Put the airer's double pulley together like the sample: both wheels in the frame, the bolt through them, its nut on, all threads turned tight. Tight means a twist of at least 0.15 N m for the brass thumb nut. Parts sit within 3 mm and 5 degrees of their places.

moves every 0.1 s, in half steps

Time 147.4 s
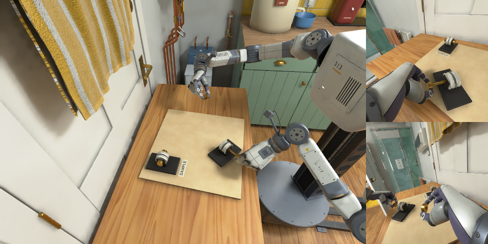C545 R521642433536554424427466441011t515529624i516565625m507545562r490543556l478542551e595634513 L551664362465585540575500566009t515470624i515437625m506455563r490457556l478458551e631661299

L494500509
L494500509
L492498509496500498500
L492498509492500493500
L493498508492500493500t505475491i504522492
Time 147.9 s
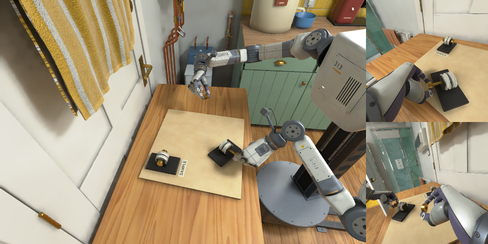C545 R521642433536554424427466441011t515529624i516565625m507545562r490543556l478542551e595634513 L549664364466586538575500566009t515470624i515437625m506455563r490457556l478458551e627661302

L495500506
L496500505500500500500
L496500505504500505500
hold
L498500501504500502500
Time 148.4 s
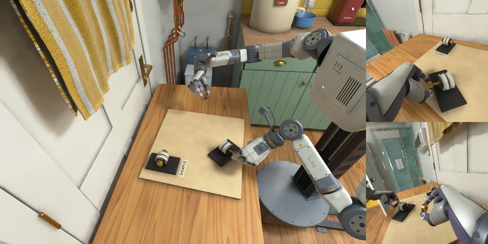C545 R521642433536553424427466441011t515529624i516565625m507545562r490543556l478542551e595634513 L548664365466586538575501566008t516469624i516436625m506455563r490457556l478458551e626662303

hold
hold
hold
L500500500501500502500
L498500501504500505500
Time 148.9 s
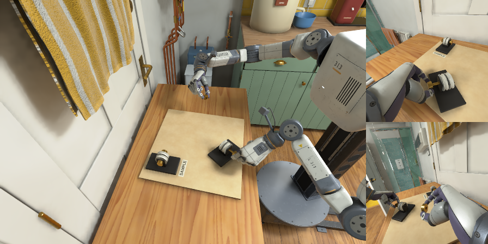C545 R521642433536553424427466441011t515529624i516565625m507545562r490543556l478542551e595634513 L548664365465585539575500566008t516469624i516436625m506455563r490457556l478458551e627662303

L496500505505500504500
L493498508
L492498509499500498500
L492498509491500494500
L500500500500500500500
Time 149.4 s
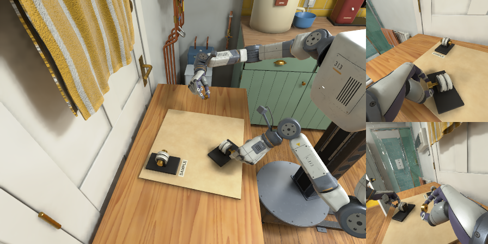C545 R521642433536554424427466441011t515529624i516565625m507545562r490543556l478542551e595634513 L547664367466586538575500566008t515469624i516436625m506455563r490457556l478458551e625662304

hold
hold
hold
hold
hold
hold
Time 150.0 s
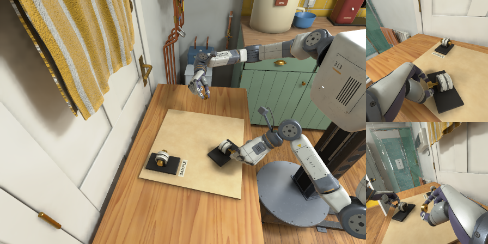C545 R521642433536553424427466441011t515529624i516565625m507545562r490543556l478542551e595634513 L547664366465584540575500566008t516469624i516436625m506455563r490457556l478458551e627662304

L503498498
L506498495499500498500
hold
L503500498500502500500
L498500501501502502500
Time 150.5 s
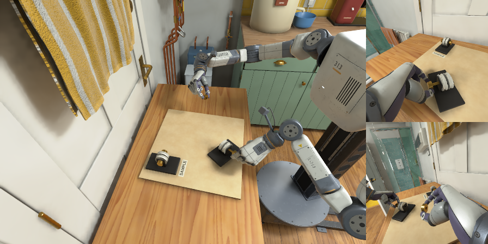C545 R521642433536553424427466441011t515529624i516565625m507545562r490543556l478542551e595634513 L548664366465585540575499566008t517469624i516436625m506455563r490457556l478458551e627662303

L495500506501500502500
L492498509496500498500
L492498509491500492500
L493498508491500492500
L495500506
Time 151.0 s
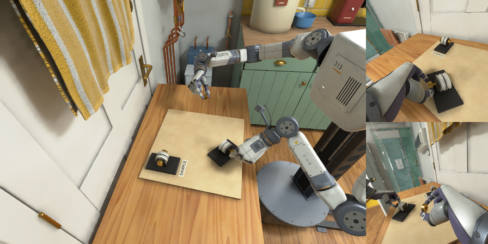C545 R521642433536554424427466441011t515529624i516565625m507545562r490543556l478542551e595634513 L546664367468587538575499566008t517469624i516436625m506455563r490457556l478458551e623662306

L496500505501500502500
L495500506508500507500
L494500509509500508500
L502500499499500498500
hold
